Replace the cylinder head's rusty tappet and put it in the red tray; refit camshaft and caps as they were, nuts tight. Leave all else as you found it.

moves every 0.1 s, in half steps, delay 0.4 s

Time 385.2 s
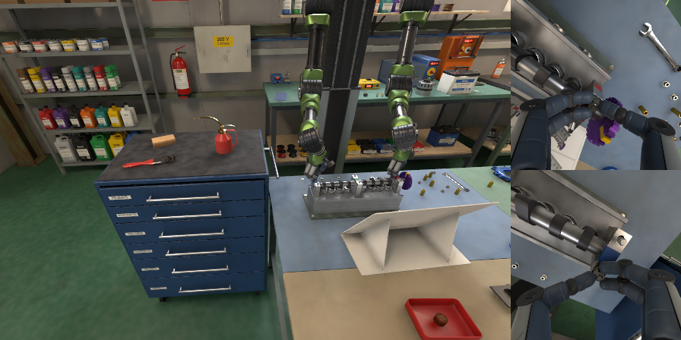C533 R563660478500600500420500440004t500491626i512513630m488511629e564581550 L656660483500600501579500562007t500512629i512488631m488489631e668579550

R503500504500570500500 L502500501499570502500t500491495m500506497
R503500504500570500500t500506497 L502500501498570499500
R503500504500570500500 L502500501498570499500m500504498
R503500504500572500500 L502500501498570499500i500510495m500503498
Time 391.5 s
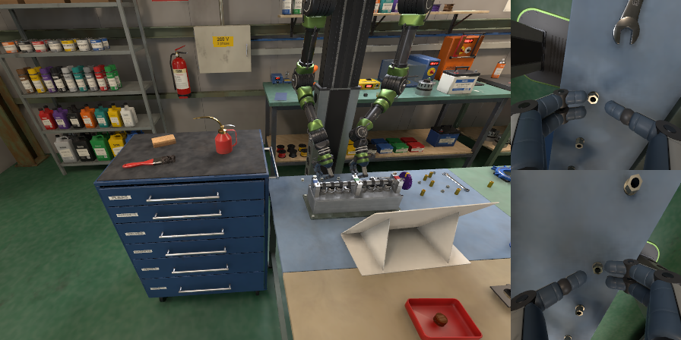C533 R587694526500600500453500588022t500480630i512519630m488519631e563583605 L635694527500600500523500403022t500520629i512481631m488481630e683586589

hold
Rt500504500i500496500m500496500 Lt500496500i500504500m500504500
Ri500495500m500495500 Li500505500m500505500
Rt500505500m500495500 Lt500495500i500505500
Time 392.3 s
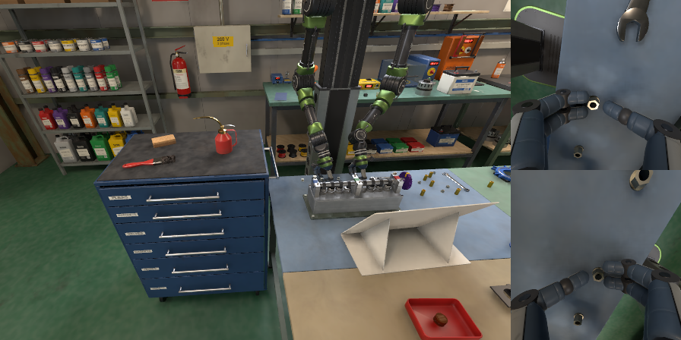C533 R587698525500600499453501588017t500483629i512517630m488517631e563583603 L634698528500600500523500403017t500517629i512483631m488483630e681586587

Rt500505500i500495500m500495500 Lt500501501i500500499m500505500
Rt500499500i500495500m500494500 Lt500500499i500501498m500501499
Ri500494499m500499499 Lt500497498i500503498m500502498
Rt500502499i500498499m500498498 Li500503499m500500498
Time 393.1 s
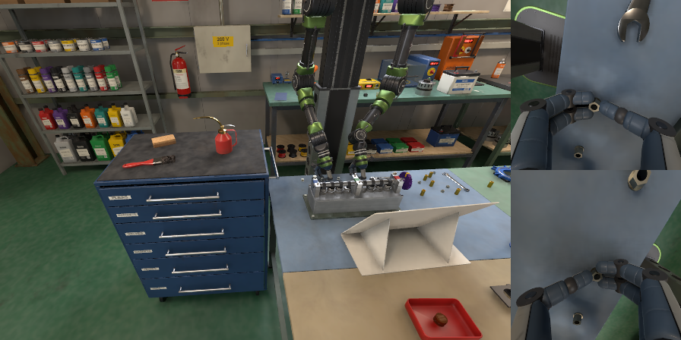C533 R587698526500600500453500588004t500487629i512508632m488509631e563583603 L634698528500600500523500403005t500512629i512489630m488491630e681586587

hold
R502492501 L500492500m500502499
R500480500 L501478498
R503458495500494500500 L503456495499494502500
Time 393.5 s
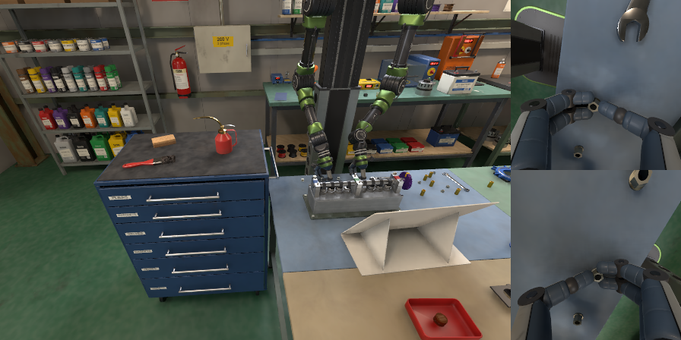C533 R587698526500600500453500588003t500489629i512509631m488510631e563583603 L634698528500600500523500403005t500511628i512489631m488490630e681586587

R507436488500484500500 L506436489499486502500
R512414473500466500500 L511416474500466500500i500503498
R517400459500448500500 L516400461500448500500t500498499m500503499
R521390448500436500500 L520392450500434500500i500504498
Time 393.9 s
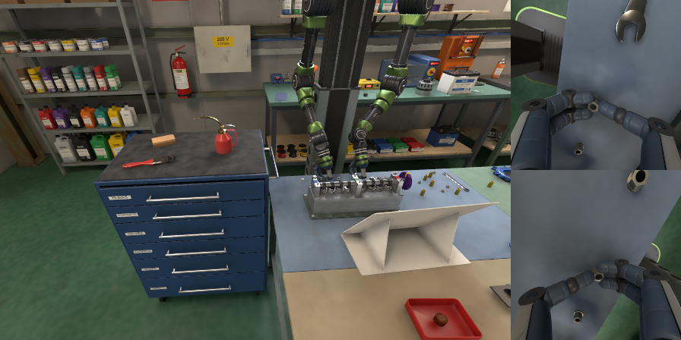C533 R587696526500600500453500588003t500490629i512510631m488510632e563583603 L634696527500600501523500403005t500511628i512489631m488490630e681586588

R523388444500430500500 L522388446501430498500
R521388443500428500500 L520388445501430498500
R522390442503428499500 L521388443501430498500
R525396436503426499500 L522396437501426498500
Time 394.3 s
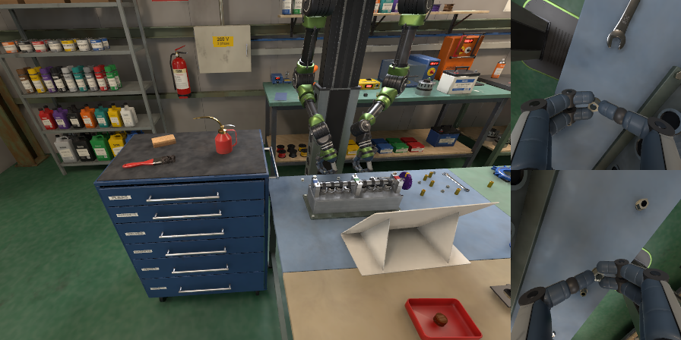C533 R589681521500600500435500576003t500490629i512510631m488510632e563582607 L636681523499600500543500410004t500511628i512489631m488490630e685586591

R530406427502424501500 L528406427501424498500
R536428412502422501500 L533430409501422498500
R541452397502422501500 L541454395501422498500
R547478387503426499500 L545478386501424498500
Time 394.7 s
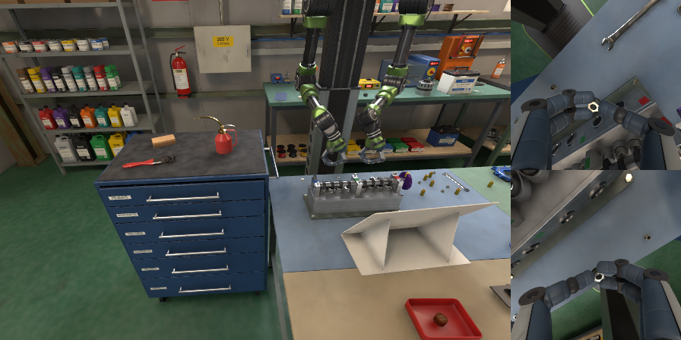C533 R593662511500600499409500542003t500490629i512510631m488510632e566583603 L640662513499600500576501435004t500511628i512490631m488490630e682586589

R549492383503428499500 L547492382501428498500
R551500384501430498500t500503499m500495496 L546500384501430498500
R548500390500432500500 L546502389499434497500
R542500409500444500500 L539500407498444499500
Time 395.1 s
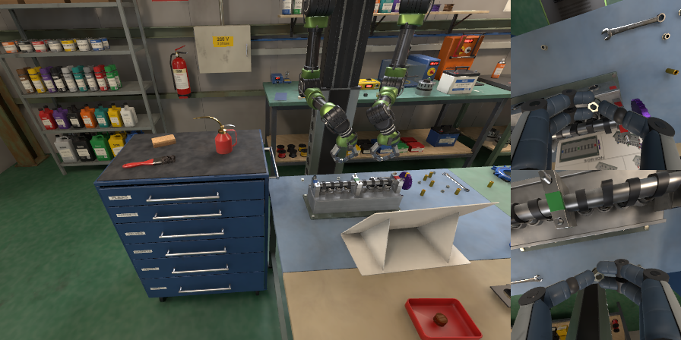C533 R599651495499600499400499497003t500490629i512510631m488510632e568586583 L646651497499600500597501476004t500511628i512490631m488490630e674586578

R530498432500458500500 L530500432498458499500
R517498464500476500500 L517498464500476500500
R508498486
hold
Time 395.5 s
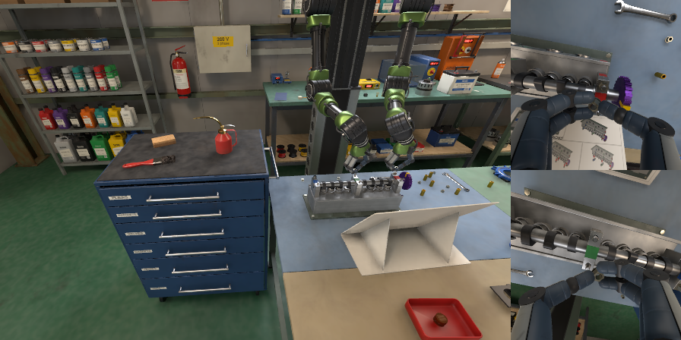C533 R607651475500600500410500456003t500490629i512510631m488510632e574583555 L654651477500600500598500518004t500511628i512490631m488490630e667581556

R500498504498500499500
R499498502
L500500500
hold
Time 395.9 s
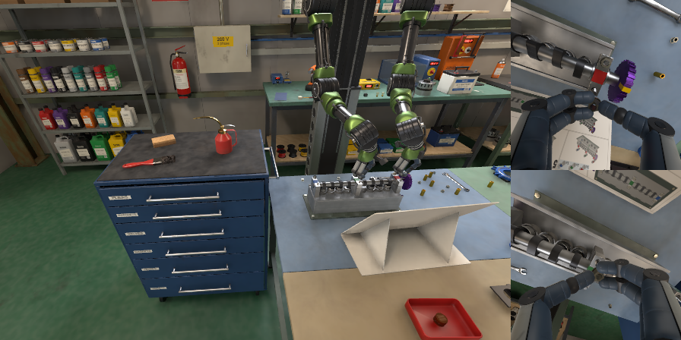C533 R610651468500600500417500444003t500490629i512510631m488510632e577577541 L657651470499600500595500532004t500511628i512490631m488490630e666576545

hold
R501500503499500502500 L501502503499500502500
R500512504491500509500 L500514504494500515500
R500526504483500514500 L499526506492500528500
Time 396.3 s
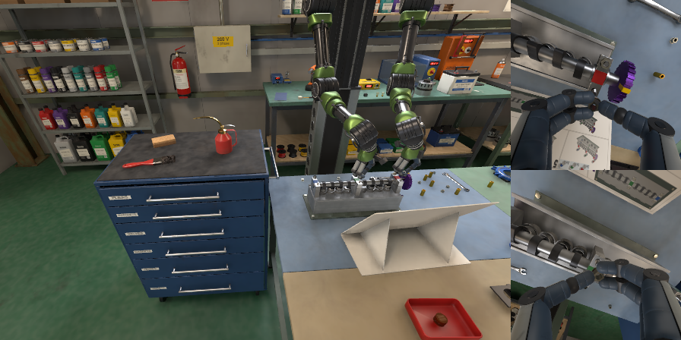C533 R610651468500600500417500444003t500490629i512510631m488510632e577577541 L657651470500600500595500532004t500511628i512490631m488490630e666576545

R500532504483500516500 L500530504493500530500
R501526503485500510500 L501524503494500524500
R499518502492500507500 L502518501
R499514502 L499514502
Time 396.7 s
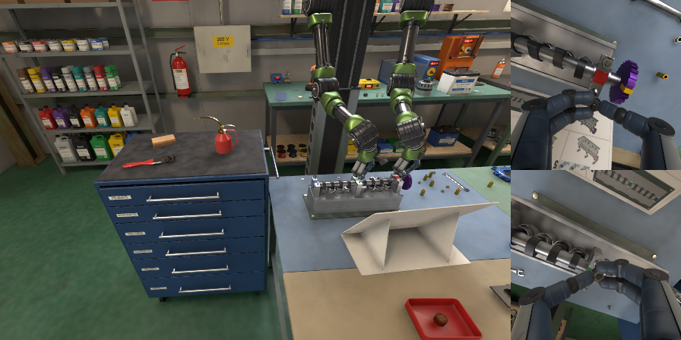C533 R610652468497600497417496444003t500490629i512510631m488510632e578578542 L656652470495600499595505532004t500511628i512490631m488490630e666576545

R499514502 L499514502
R499514502 L499516502
hold
R499504502m500496498 L501504503
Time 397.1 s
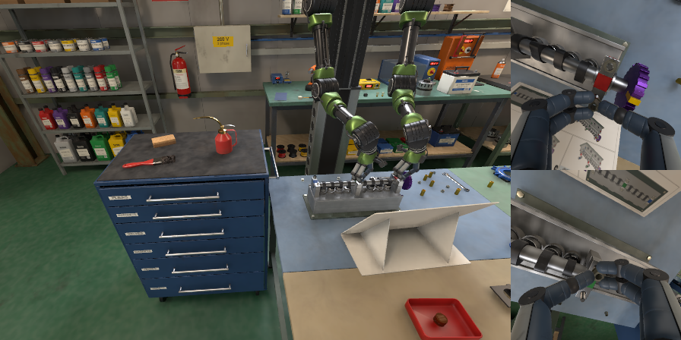C533 R610657468491599490418487444003t500490629i512510631m488510632e578579545 L656657470482598496593518531004t500511628i512490631m488490630e670578548

hold
hold
R499504502505506496500 L501502503500506496500t500497498m500503498
R501502503506516492500 L502502501501516489500t500494497i500507496m500505497
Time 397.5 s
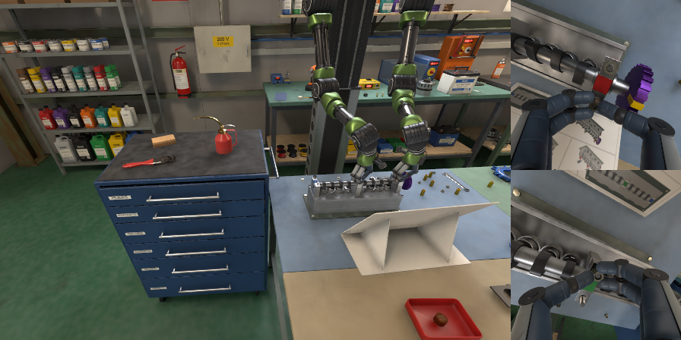C533 R610659468491599489418486444003t500490629i512509631m488510631e579579545 L656659470483598496593518531004t500511628i512489631m488491630e670578548

R502502501508550486500 L503502499498552483500t500492496i500508496m500506497
R502502501509584484500t500504498 L503500499495588479500m500506497
R503502499509610484500m500495498 L502500496493616478500
R503502499508618486500t500505497i500496498m500494498 L500498496495626479500m500504498
R501502498505620491500 L499500497497630485500
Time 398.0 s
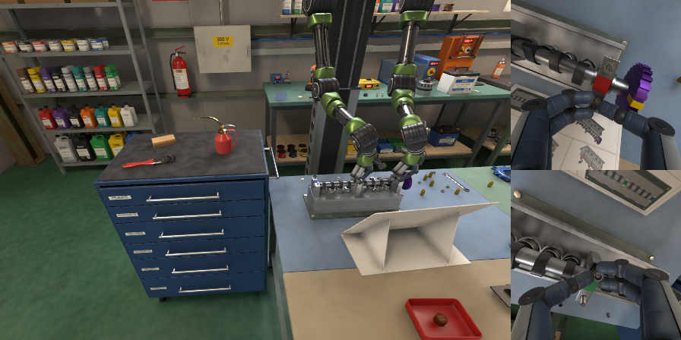C533 R610659468492599491416489447003t500490629i512509631m488511631e578579544 L656659470485599497595515528004t500511628i512489631m488491630e669578547

R501502498503620495500t500506496i500495497m500493497 L497500496498622492500t500495497i500506497m500503499
R501502498501620498500 L499502497497582496500t500498499i500502499m500501500
R500502500499614497500t500507496i500495497m500494497 L501502498498530499500t500501500i500499500m500499500
R500502500496578498500t500504498i500498498m500497498 L502500501497460501500t500502500i500498500m500498500
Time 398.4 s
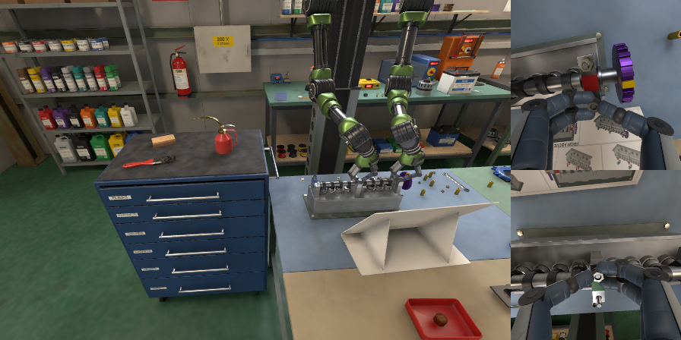C533 R610659467498600499400498499004t500489629i512510631m488511631e576581550 L656659470496600500595504470002t500510628i512489631m488493629e669580554

R502502501496528498500t500498499i500503499m500502499 L503498504499404502500t500504500i500497500m500496500
R501500503498466499500t500494501i500506500m500506500 L503496504500374500500t500504500i500496501m500495500
R500498504500416500500t500493501i500507500m500506500 L503496504501368498500t500504500i500496500
R499496506500382500500t500494501i500507501m500507501 L502496505503366499500t500502500
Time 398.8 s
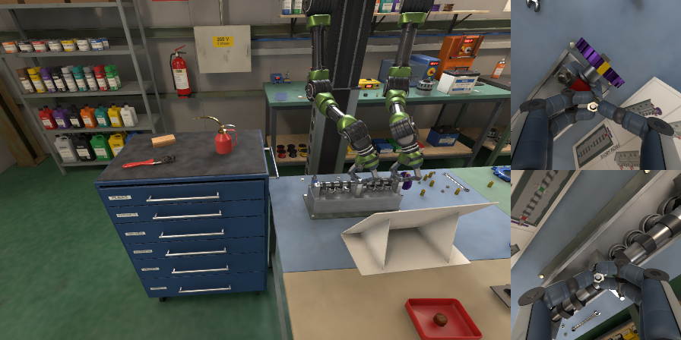C533 R610659467499600501423498564002t500490629i512509630m488510631e575584559 L656659469500600501567501425003t500510628i512488630m488492629e671583562

R502494505501364498500t500497501i500503501m500503501 L501498507503360499500i500499500m500497501
R503494506501358498500t500499500m500501500 L502496508503354499500t500501501
R503496506501354498500i500499500 L502496508504352497500t500500501i500502500m500500501
R501498507501354498500m500499500 L501498507504352500500t500496501i500505500m500504501
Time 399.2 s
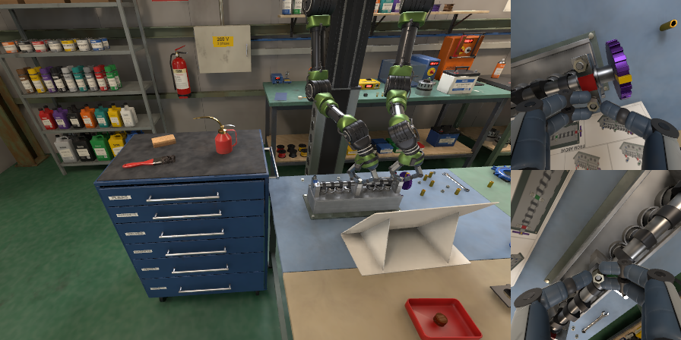C533 R610659467499600501420499560011t500485629i512514630m488514630e574584559 L656659469498600500597502478011t500515628i512485631m488488629e668579552

R499498506503354499500t500502500i500498500m500498500 L499500506504354500500i500505500
R499498506503354499500t500505500i500495500m500495500 L501500507504390500500t500495500i500505500m500505500
R499500506502354501500i500495500m500495500 Lt500501500i500505500m500505500
R499500506504390502500t500505500i500495500m500495500 L500500504502482501500i500501500m500505500
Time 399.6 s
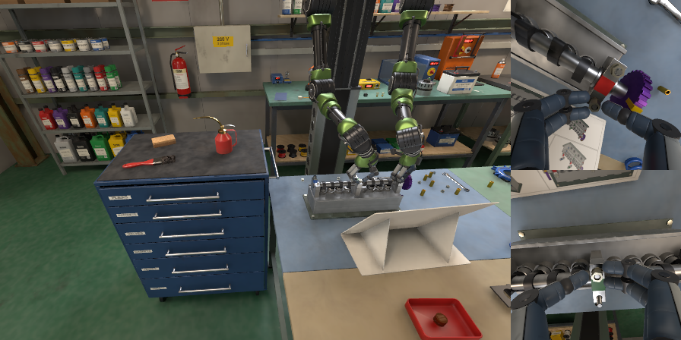C533 R610659468499600499402499482017t500482630i512517631m488517631e576580547 L656659470499600499582502558014t500516629i512484631m488485630e665573539

R500500504504440502500t500505500i500495500m500495500 L502500505502504501500m500505500
R498498504504484502500t500505500i500495500m500500499 L502498505500540500500t500496499i500502499m500501499
R500498504502504501500t500501499i500499499m500499499 L504496505500586500500t500493496i500505497m500503497
R502498505499540502500t500504497i500497498m500497498 L504498505498622499500t500490494i500508496m500505495
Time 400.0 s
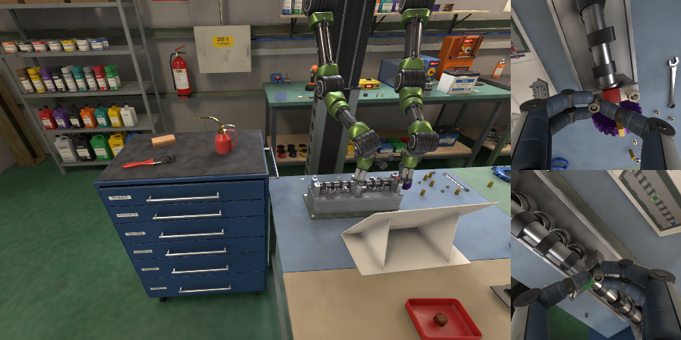C533 R610659468501600499450499413010t500486629i512513631m488513631e581573533 L656659471500600500527500596006t500512630i512489631m488490631e668569532

R502498505499586502500t500506495i500495496m500494497 L504498502498640499500
R503496504500624500500 L504498500498644499500t500492495
R504496502500640500500m500494497 L504498497498646499500m500505498
R503498499500646500500t500507495i500495497m500494497 L504498497498646499500
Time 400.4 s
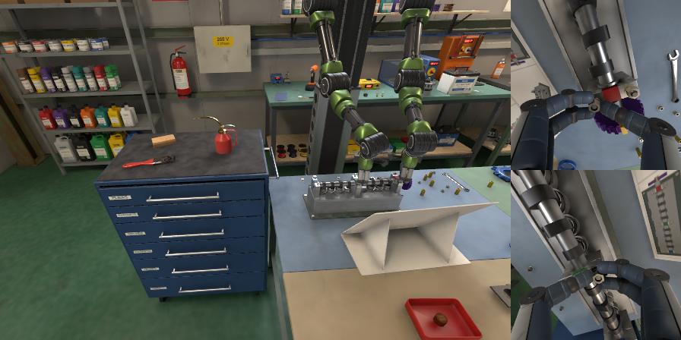C533 R610659468500600500474501403004t500489630i512510631m488511631e583569528 L656659470499600500537500593005t500513629i512489631m488493631e667569533

R503498499500646500500 L502498496496646498500t500493496
R501498498499646497500 L499500497496646498500i500507497
R499498497499646497500t500508495i500494497m500493497 L496502498496644498500
R498500499498642499500 L496502498496610498500
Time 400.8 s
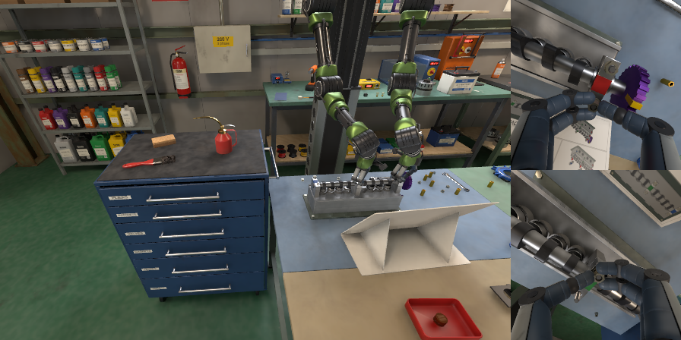C533 R610659468499600500424499435002t500490629i512509629m488510630e579575537 L657659470498600500596502527001t500510628i512490629m488494629e666575544

R496500500498636499500 L498502499496562498500
R497500501496612498500
R497500501496570498500
hold
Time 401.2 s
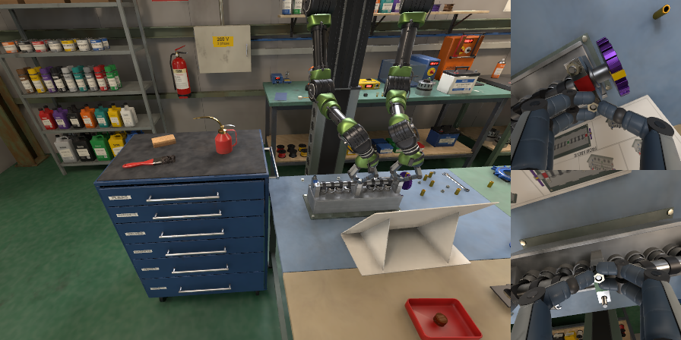C533 R610659467499600501401499516002t500490628i512509629m488510629e575582552 L656659469499600501582502443001t500510628i512490630m488494630e670582558

hold
L500502500499500502500
hold
hold
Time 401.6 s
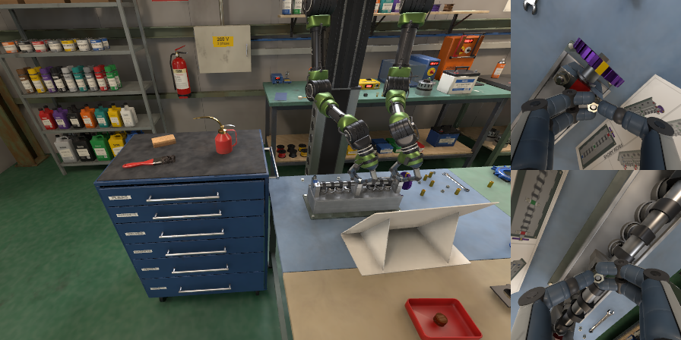C533 R610659467500600501433499575002t500490628i512508629m488509629e575584561 L656659469500600501564501423001t500510628i512490630m488494630e671583562

hold
R501498503498496499500t500507496i500496498m500495498 L500500500498494499500i500506497m500504497
R502498501498486499500t500502498i500500499m500499499 L502500501500484500500t500498498i500502499m500499499
R501496503500452500500t500496500i500505501m500505501 L501498503500450500500t500504501i500496501m500493501
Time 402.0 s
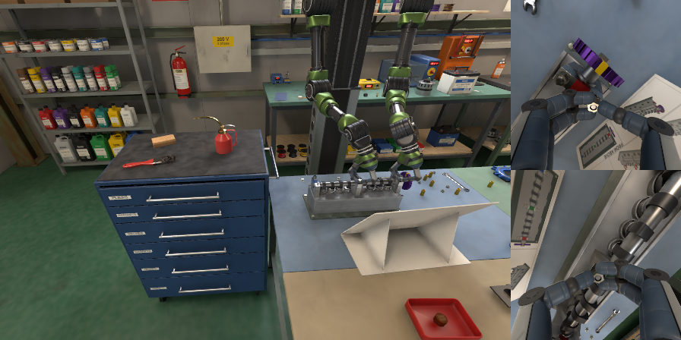C533 R610659467500600501436499577002t500490628i512508629m488509629e575584561 L656659469499600501563501423001t500510628i512490630m488494630e672583562

R500496504500414500500t500493501i500507501m500507501 L501496503499412502500t500507502i500494501m500491501
R500494504500382500500t500493501i500508501m500508501 L500496504500380500500t500508502i500493501m500491501
R502494505499364497500i500505501 L499496506500364500500t500505501i500492501m500491501
R500494504499356497500t500498500i500502500m500502500 L497496505501356498500t500502500
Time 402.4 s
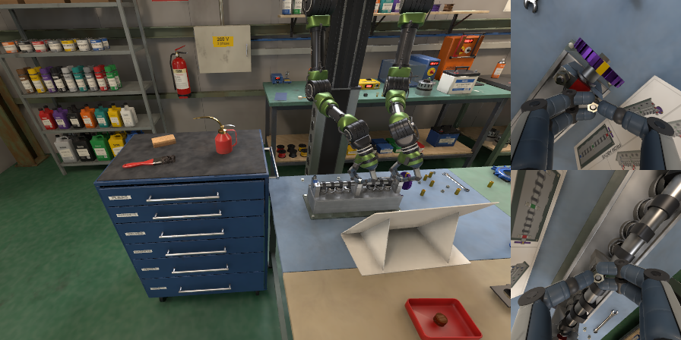C533 R610659467500600500434500575002t500490629i512509629m488509630e574584561 L656659469500600500565500424002t500510628i512490630m488493630e671583562

R500496504501354498500 L499496506503352499500i500498501m500499501
R500498504501354498500t500501500 L500496504503352499500i500501500m500501500
R502498505503354499500i500499500m500499500 L502496505503352499500t500498500
R501498507502354501500t500505500i500495500m500495500 L502498505503352499500t500495500i500505500m500505500
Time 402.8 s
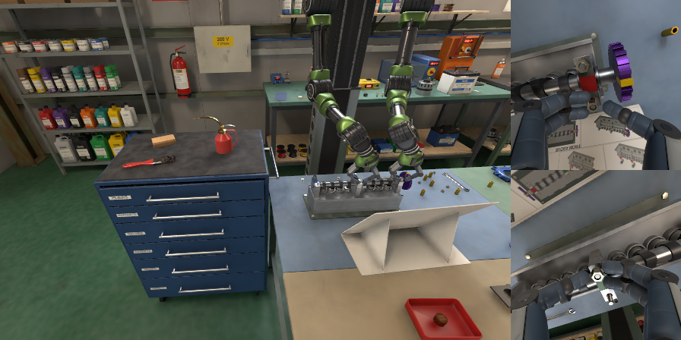C533 R610659468499600500401499514017t500482629i512516631m488516630e575582554 L656659470498600500599502485017t500518630i512484630m488483630e668580553

R501500507502356501500 L501500507504354500500i500505500m500505500
R499500506502390501500t500505500i500495500m500495500 L501500507504388500500t500495500i500505500m500505500
R500500504504440502500t500505500i500495500m500495500 Lt500501500i500505500m500505500
R498498504502482501500t500505500i500501500m500501500 L500498504502482501500t500501500i500502500m500505500
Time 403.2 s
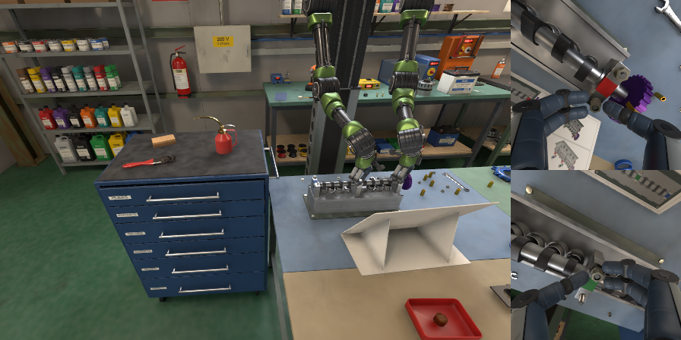C533 R610659468500600499425500434016t500483629i512516630m488516630e578577539 L656659470499600499575501566017t500517629i512483631m488483631e665573539

R500498504501504503500t500505500m500501500 L500498504499504502500i500499500m500505500
R500498504499540502500t500502499i500498499m500498499 L503498504499542502500m500505499
R504498502499586502500t500504496i500494497m500494497 L504498505499586502500t500498499i500502499m500502499
R502498501500624500500t500506494i500491496m500491496 L504496502500624500500t500494497i500506497m500504497
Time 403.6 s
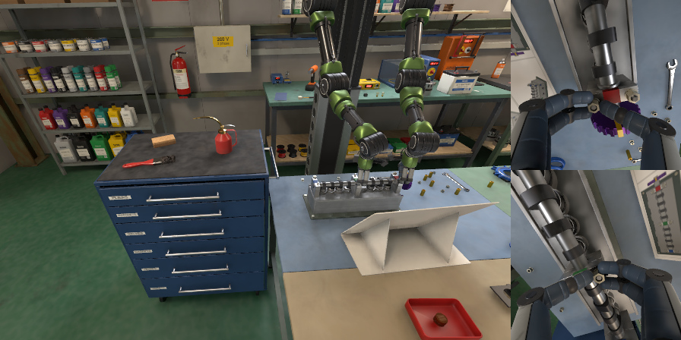C533 R610659468501600500473500404006t500488629i512511631m488512631e583570529 L656659471500600500526500596007t500513629i512488631m488489631e668568531

R502498501500640500500t500508494 L502496501498640499500t500491495i500509496m500505496
R503498499500644500500 L502498501498646499500t500492495i500509496
R503498499500646500500 L502498501496646498500t500493496i500508497m500504498
R501498498501646498500 L503498499496646498500
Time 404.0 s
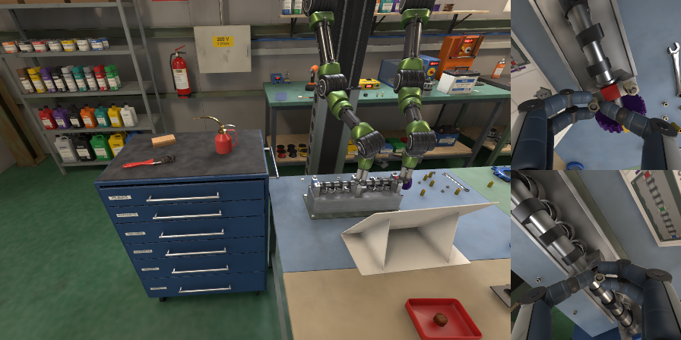C533 R610659468500600500447500415003t500491629i512510630m488511630e582572531 L657659470498600500553501585006t500513629i512487631m488493631e667569533

R499498497499646497500 L503498499496646498500
R499498497498642499500 L501498498497642496500i500508497m500504498
R498498499498636499500 L500500500496636498500
R498498499496610498500t500507495 L500500500496610498500t500496498i500505498m500502499
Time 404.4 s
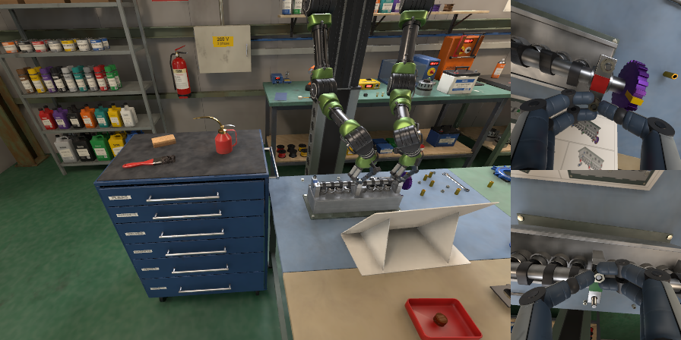C533 R610659468499600500401499484002t500491628i512510630m488510630e577579545 L656659470498600500599502516001t500510628i512489630m488495629e666575544

R500498500t500502498i500499499m500499499 Lt500499500i500501500m500500499
R502498501496504500500t500495500i500504500m500504500 L502498501496506498500t500501500i500499500m500498500
R500496504499444502500t500493501i500506501m500506501 L503498504498446499500t500503500i500497500m500497500
R499496506500400500500t500493501i500507501m500507501 L503496504500402500500t500504499i500496500m500496500
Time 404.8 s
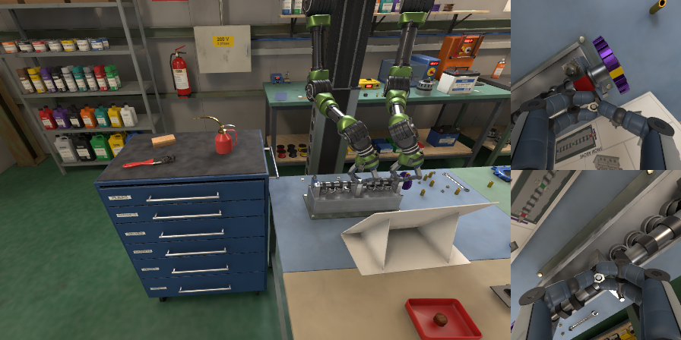C533 R610659467499600502422498562002t500490628i512509630m488510630e575583558 L656659469499600502579502439001t500510628i512489630m488495629e669581557

R499494506500372500500i500507501m500507501 L502496505500374500500t500504500i500496500m500496500
R500494504499360497500t500498500i500503500m500503500 L502496505501362498500t500503500i500497500m500497500
R500496504499354497500 L502496505501356498500t500501500i500499500m500498499
R500498504501352498500i500499500m500499500 L502496505501354498500t500499500i500501500
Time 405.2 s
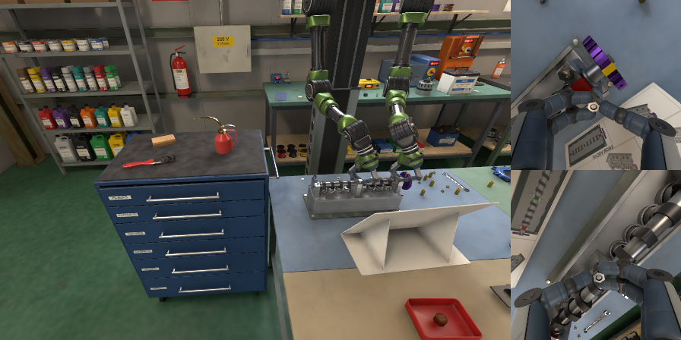C533 R610659467499600501421499562010t500485629i512513630m488512630e575584560 L656659469499600501579501439006t500512628i512487630m488493630e671582560

R502498505501352498500 L502496505503354499500i500501500
R502496505502352501500t500505500i500495500m500495500 L502498505503354499500t500497501i500504500m500503501
R500498504502354501500 L502500505504354502500t500497502i500504501m500503502
R500500504502364501500i500495500m500495500 L499502506502366501500t500497501i500504500m500498501
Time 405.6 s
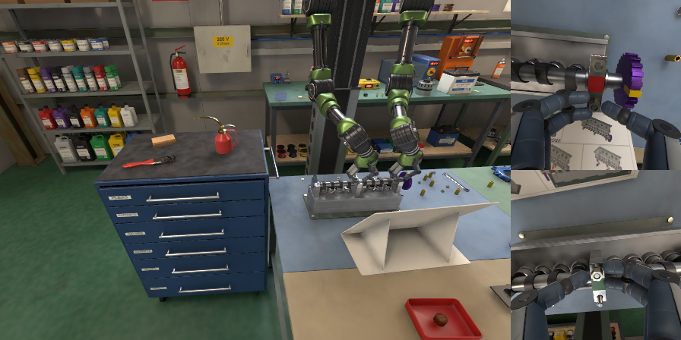C533 R610659468500600500401499485017t500482629i512517630m488517630e575581549 L656659470499600499599501516012t500516628i512484630m488489629e666577548

R500500504503410499500t500505500i500495500m500495500 L500500504502410501500t500502500i500505500
Rt500505500i500495500m500495500 L500500504502460501500t500500499i500501500m500499500
R500498504502494501500t500502500i500498500m500501500 L501500503502494501500t500497498i500502499m500504499
R499498506501516503500t500502498i500498499m500498499 L501498503500518500500
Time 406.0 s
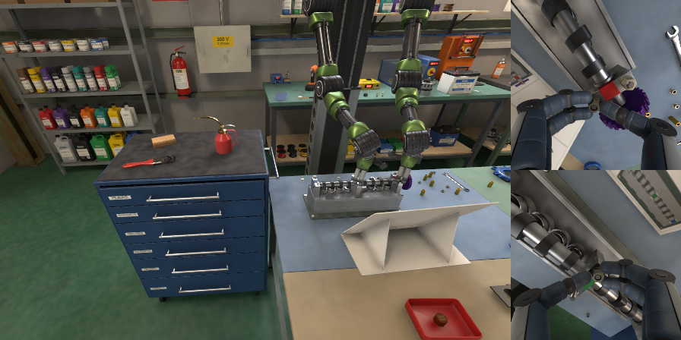C533 R610659468500600499439499420011t500486629i512514630m488513630e580574534 L656659470500600499560501580008t500513629i512487630m488490630e666570535

R502498505501558503500t500506495i500496497m500495497 L504498502499558502500t500496499
R503498504501600503500t500508494i500493496m500492496 L505496503497602501500i500502499m500503499
R503498504500632500500m500493496 L505498503497632501500t500497499m500503499
R502498501500644500500t500508495m500493497 L504498500498644499500t500496498i500504498
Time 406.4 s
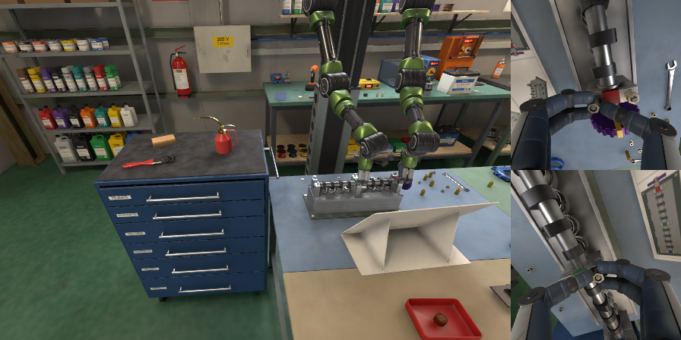C533 R610659468501600500474500403005t500489630i512510631m488511631e583570529 L656659471500600500526500597007t500513629i512489631m488489630e668568531

R502498501499646497500 L503498499498646499500t500496498m500503499
R503498499501646498500 L501498498499646497500t500495497i500504498
R501498498499646497500 L501498498496646498500i500505498m500504498
R501498498498646499500 L499498497496646498500t500494497
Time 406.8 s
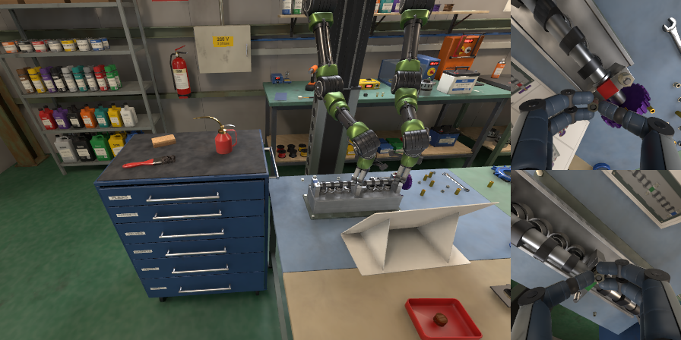C533 R610659468499600500425499434002t500490628i512510630m488510630e580574535 L657659470498600500575502566004t500511628i512489630m488492630e666571536

R498500499498640499500 L498500499496640498500m500505498
R496500503498630499500 L496500498496632498500t500493496i500506498
R496500503496594498500 L497502501496596498500i500506497m500506497
R498500504496552498500
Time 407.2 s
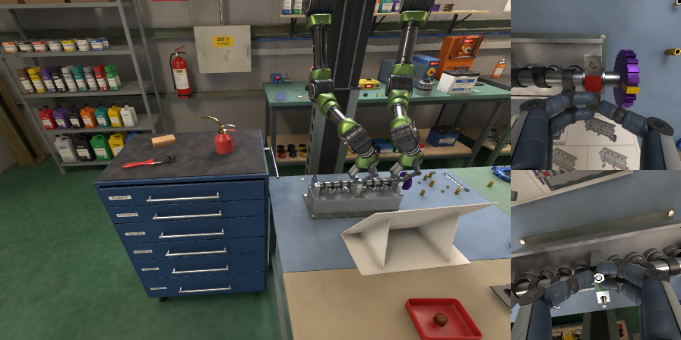C533 R610659467499600501400499503002t500490628i512509630m488510630e576581550 L657659470498600501600502497003t500510628i512489630m488492630e667578549

Lt500492495i500507497
hold
L499500502497502501500
hold
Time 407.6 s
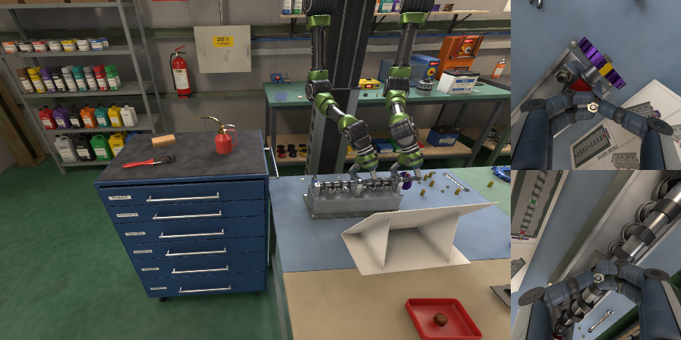C533 R610659467500600501433499574002t500490628i512509630m488509630e575584560 L656659469499600501567501426002t500510628i512490630m488492630e671583561

hold
R501500503498496499500i500494497 L500500500500496500500
R502498501500486500500t500505497i500496498m500496498 L502498501500486500500t500494496i500505498m500504498
R503496504500454500500t500499499i500501499m500501499 L501496503500454500500t500501499i500499500m500498500
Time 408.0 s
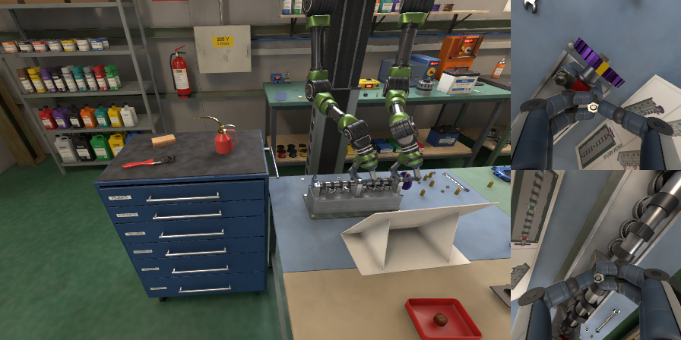C533 R610659467500600501436500577002t500490628i512509630m488509630e574584561 L656659469499600500564501423002t500510628i512490630m488492630e672583563

R500496504500418500500t500494501i500506501m500506501 L501496503500418500500t500506501i500495501m500493501
R500496504498386499500t500493501i500507501m500507501 L500496504500386500500t500507501i500494501m500492501
R499494506498366499500t500493502i500507501m500508501 L500494504501368498500t500507501i500493501m500491501
R500494504498358499500t500497501 L499496506501358498500t500503501i500495501
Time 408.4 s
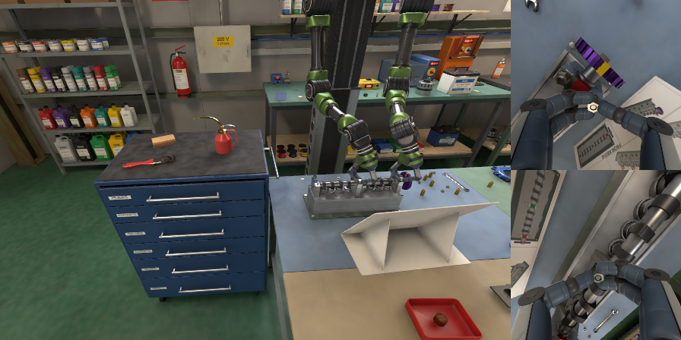C533 R610659467500600501433499574002t500490628i512509630m488509630e574584561 L656659469499600501568501426002t500510628i512490630m488492630e671583562

R500496504501354498500i500501500m500501500 L500496504503354499500i500498500m500499500
R500496504501354498500 L502498505503354499500i500501500
R500496504503352499500t500501500i500499500 L503496504503354499500t500499500i500501500m500501500
R502498505503352499500t500505500i500495500m500495500 L502498505504354500500t500495500i500505500m500505500
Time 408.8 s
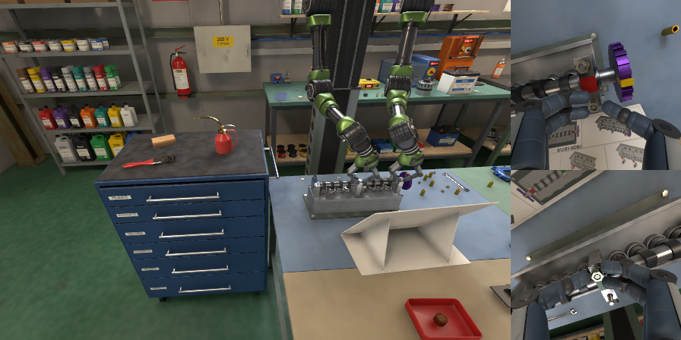C533 R610659468499600500401499517016t500483630i512516631m488516631e575583554 L656659470498600500599502483016t500517629i512484631m488484631e668580554

R502500505502354501500t500505500m500495500 L501500507504354500500t500495500i500505500m500505500
R499500506502386501500t500505500i500495500m500495500 L501500507504384502500t500495500i500505500m500505500
R500500504t500505500i500495500m500495500 L500500504i500505500m500505500
R498500504502480501500t500505500i500495500m500500499 L499500502502480501500t500501500i500501500m500505500
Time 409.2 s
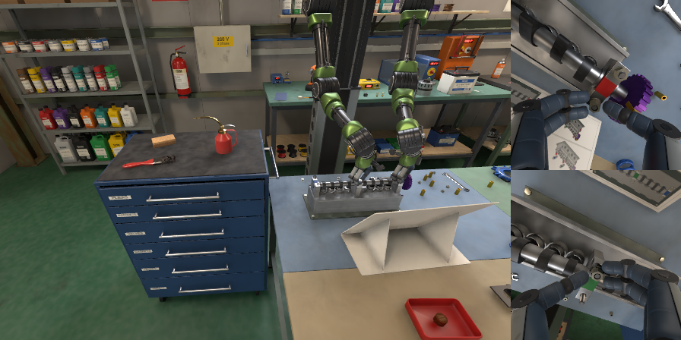C533 R609659468500600499424499435016t500483630i512516631m488516631e578577540 L656659470499600499576501565016t500517630i512484631m488484631e665573539

R500498504502502501500t500505500i500499500m500501500 L499498502500502500500m500505500
R500498504502536501500t500502498i500498498m500497498 L501498503500536500500t500499499i500501499m500500499
R501498503501580503500t500502497i500497497m500496498 L504498505499582502500t500494497i500504498m500502498
R502498501499620502500t500502497m500495498 L504498505499620502500t500491495i500506497m500504497
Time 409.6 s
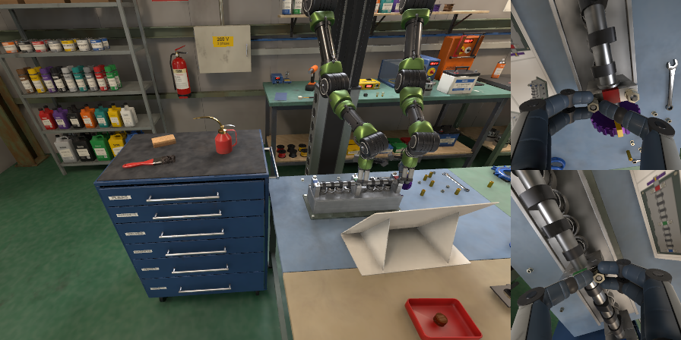C533 R610659468501600500473500404006t500488629i512511631m488512631e583570529 L656659471499600500527500596006t500512629i512488631m488489631e668569532

R502498501500640500500t500503497i500497499 L504498502498640499500t500491495i500507497
R502498501500644500500t500504497m500496499 L502498501498644499500i500508496m500505497
R503498499500646500500 L503498499498646499500t500492495m500504498
R501498498500646500500i500497499 L501498498498646499500
